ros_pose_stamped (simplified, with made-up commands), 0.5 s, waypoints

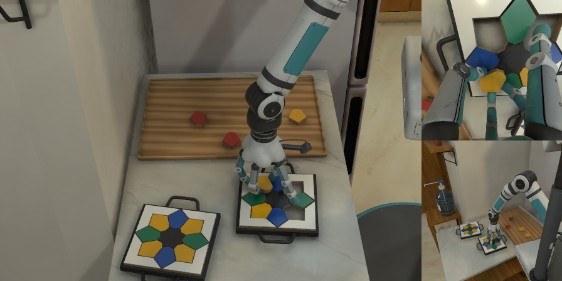R 480 265 45, 1 1 -100, 77 64 2, 39, tips 0 -27 147, 99 -32 140, 16 22 147, -17 23 147, -95 -31 142. Base. Camera 347 1320 1138, 17 -72 -67, -98 -20 -4
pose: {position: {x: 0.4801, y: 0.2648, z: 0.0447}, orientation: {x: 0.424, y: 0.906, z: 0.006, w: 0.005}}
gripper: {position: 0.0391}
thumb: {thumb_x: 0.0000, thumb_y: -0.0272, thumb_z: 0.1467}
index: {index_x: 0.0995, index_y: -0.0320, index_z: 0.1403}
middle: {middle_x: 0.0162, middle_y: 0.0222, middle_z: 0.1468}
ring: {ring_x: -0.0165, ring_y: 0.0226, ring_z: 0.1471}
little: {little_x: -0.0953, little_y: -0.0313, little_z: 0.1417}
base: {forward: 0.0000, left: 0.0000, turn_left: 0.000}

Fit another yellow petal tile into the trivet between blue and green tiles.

pose: {position: {x: 0.4807, y: 0.2647, z: 0.0427}, orientation: {x: 0.424, y: 0.906, z: 0.006, w: 0.005}}
gripper: {position: 0.0244}
thumb: {thumb_x: 0.0000, thumb_y: -0.0263, thumb_z: 0.1468}
index: {index_x: 0.1005, index_y: -0.0320, index_z: 0.1403}
middle: {middle_x: 0.0161, middle_y: 0.0211, middle_z: 0.1467}
ring: {ring_x: -0.0166, ring_y: 0.0212, ring_z: 0.1467}
little: {little_x: -0.0958, little_y: -0.0312, little_z: 0.1416}
base: {forward: -0.0001, left: 0.0000, turn_left: 0.000}
